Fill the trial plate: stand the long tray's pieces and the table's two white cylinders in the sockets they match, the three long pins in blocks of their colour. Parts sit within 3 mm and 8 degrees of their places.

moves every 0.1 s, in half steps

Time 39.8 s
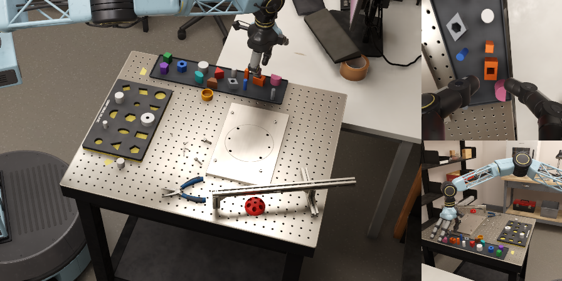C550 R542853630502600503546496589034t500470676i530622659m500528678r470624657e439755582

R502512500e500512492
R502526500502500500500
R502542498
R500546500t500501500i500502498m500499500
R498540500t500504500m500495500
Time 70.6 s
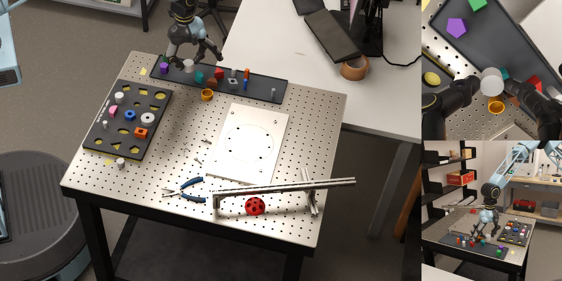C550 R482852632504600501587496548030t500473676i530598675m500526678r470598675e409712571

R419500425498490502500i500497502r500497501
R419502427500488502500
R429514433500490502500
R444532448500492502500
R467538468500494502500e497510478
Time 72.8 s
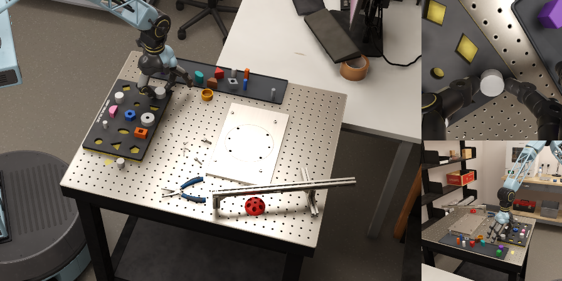C550 R461864613503600502582497557031t500472676i530595677m500527678r470595676e399710561

hold
Rt500499500m500501500
Rt500499500
Rt500495500i500502499m500505500r500502499
Rt500493500i500515491r500515492
Rt500493500i500521487r500520489
Rt500494500i500522486r500520488
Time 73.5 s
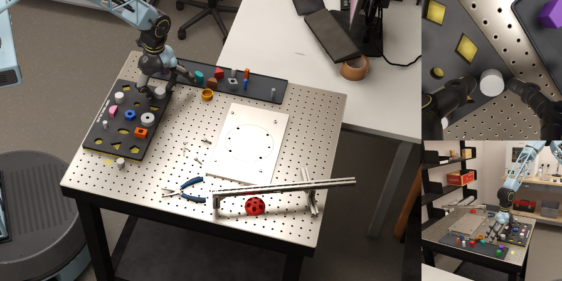C550 R461864613503600502582497557045t500465676i530611667m500532678r470611668e399710561

Ri500515489r500515489
Ri500509493r500510492
R500496500
R500488500t500500499i500505496r500504497
R500476500t500502500
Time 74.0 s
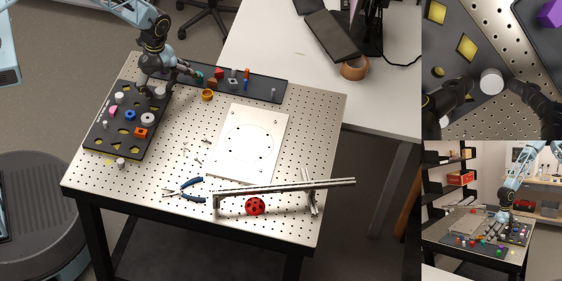C550 R461862613503600502582497557047t500462676i530623658m500533678r470624657e399709561

R500462500t500503500
R514456509500498500500m500496500e485490497
R538460527500494500500t500505500m500494500e506506499
R567474545500490500500t500505500
R588488557500486500500t500505500m500496500
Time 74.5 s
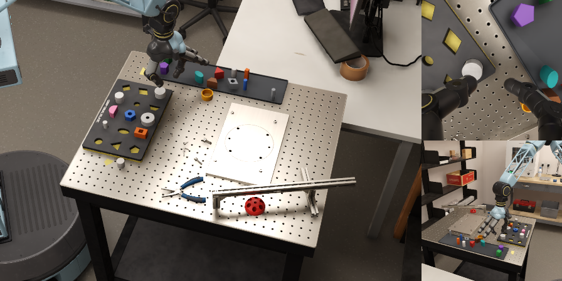C550 R470854619503600502579497561036t500468676i530623659m500527678r470625657e398708561

R597498563500484500500t500505500m500498500e570552522
R599502565502486500500t500502500i500501499m500495499r500499501e572558524
R585510556502488498500i500502498m500499500r500500499e563554526
R562518542500490498500t500501500m500501500e550544524
R536520525500492498500
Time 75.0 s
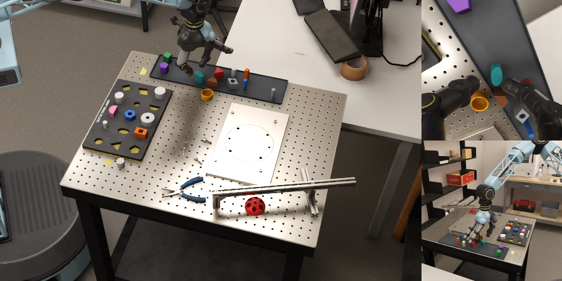C550 R491856632502600502572497569031t500471676i530622659m500525678r470621660e415722567

R516512509i500503497r500503497
Rr500503497
R498498500r500503497
hold
Rr500503497
Rr500503497
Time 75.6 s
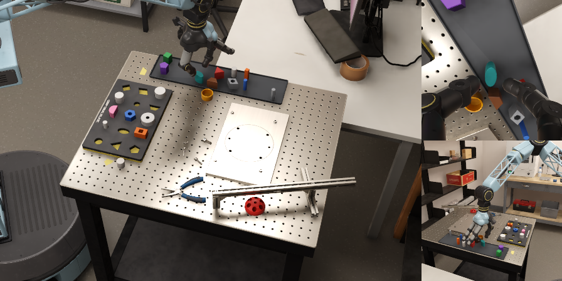C550 R492857633503600503571496570031t500472676i530622659m500526678r470618663e417723568

R500506500r500503497
R500520500502502498500r500504497
R500528498
R498530498
R500526500t500503500i500502498m500496500r500506494
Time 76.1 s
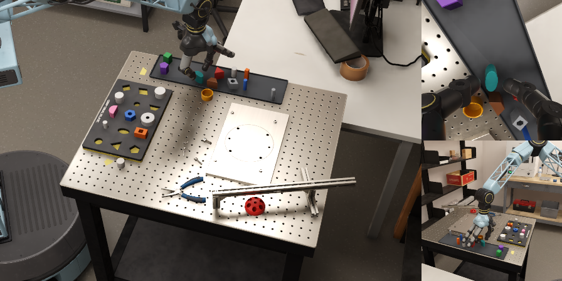C550 R492861633504600503572495569031t500472676i530622659m500526678r470620661e418725568

R500522500t500504500m500495500
R500512500t500504500m500495500r500504496
R500504498t500504500i500503497m500495500
Rt500504500m500495500
Rt500504500m500495500
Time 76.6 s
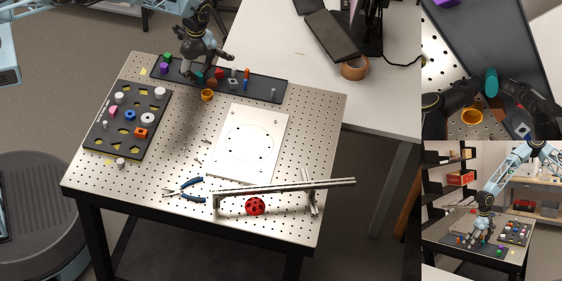C550 R492864633504600503572495570019t500477676i530621660m500519678r470620661e419726568

R500500500t500504500m500495500
Rt500501500m500496499
Rt500503499i500501499m500492497r500502498
R500498500t500506497i500497502m500488494r500498502
R500488500t500507497i500494505m500488495r500494505
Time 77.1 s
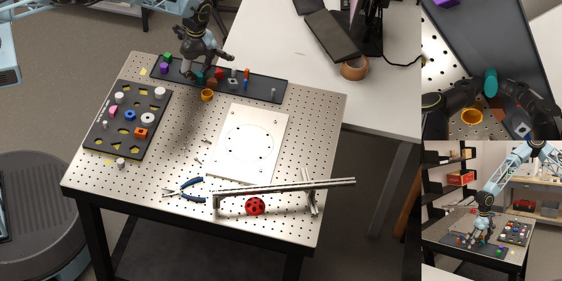C550 R492864633504600503572495570016t500478676i530618663m500517678r470618663e419726569

R500474500t500508497i500493505r500493505e491490494
R500456500i500495503r500493505e484482491
R495444497500498500500i500496503e476474491
R479448480500492500500i500493504r500494504e463466481
R459460460500488500500e452466465
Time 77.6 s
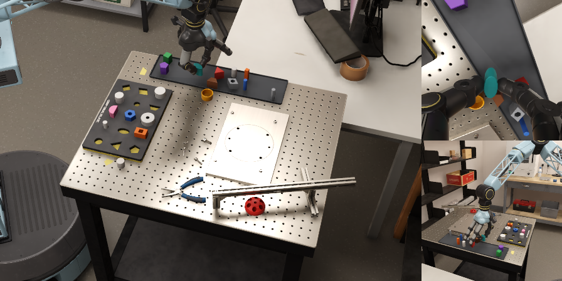C550 R491854632504600503570494571015t500478675i530609670m500517678r470609669e414721566

R439478435500484502500i500497502r500495503e443468451
R429490425500480502500i500496502e437472444
R424498422500480502500e432474441
R422500420500480500500i500497501r500498501e431476443
R422500420500480502500i500497501r500497501e429478445
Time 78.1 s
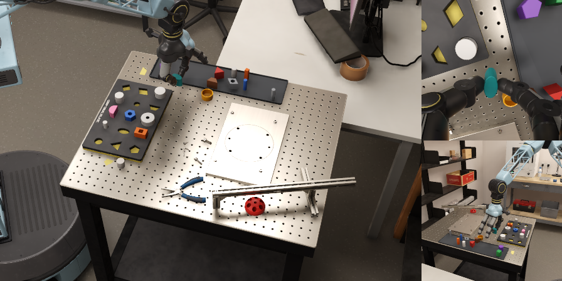C550 R473851614504600504558494581015t500478675i530601674m500517678r470604672e397713553

R424500420498480502500i500496502e430482447
R424500422498480502500i500495502r500497501e426484448
R424500420500480502500i500496502r500495502e422484451
R422500420500480502500e419486454
R422500420500480502500i500498501r500495502e419488454
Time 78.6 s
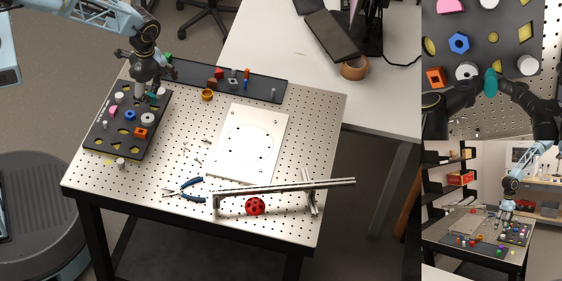C550 R454851593503600504542495591015t500478675i530596676m500517678r470597675e378708540

R424500422498480502500e417490456
R427502423498480500500e418492462
R435512434500482500500
R448520446500484502500
R471530469
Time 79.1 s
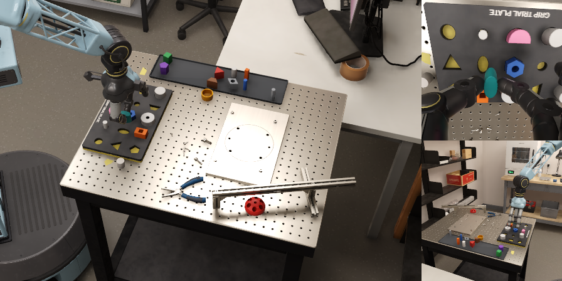C550 R437853576502600505526495596015t500478675i530594677m500517678r470595676e359707531

R489534488
R498530500498500500500
R500520502
R500510500
hold
